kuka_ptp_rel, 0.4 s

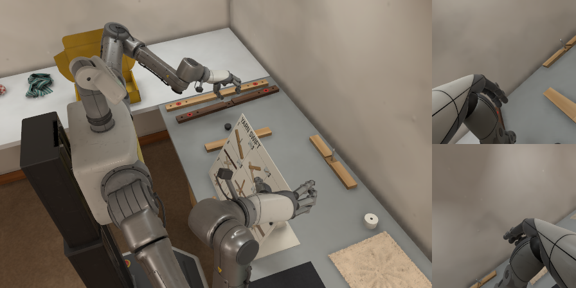R joints 12 62 55 130 -95 91 -93, 422 -369 456, 53 73 -43, 81 -59 0, 104, tips 9 -10 133, 25 112 135, 7 113 135, -11 113 131. L joints 34 94 -58 136 14 -51 84, 563 377 172, 30 8 -95, -95 7 -30, 55, tips 13 -15 134, 26 -87 135, 7 -87 135, -11 -44 71. Torso joints 691. Base. Camera 122 -864 1125, 20 70 -69, 94 -33 -6

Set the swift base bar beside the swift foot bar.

R: PTP_REL {A1 -0.04, A2 -0.03, A3 0.12, A4 0.03, A5 0.05, A6 0.04, A7 -0.02}
L: PTP_REL {A1 -0.27, A2 -8.66, A3 -3.76, A4 -3.00, A5 7.57, A6 -5.69, A7 -1.93}
L: GRIP(55.5)
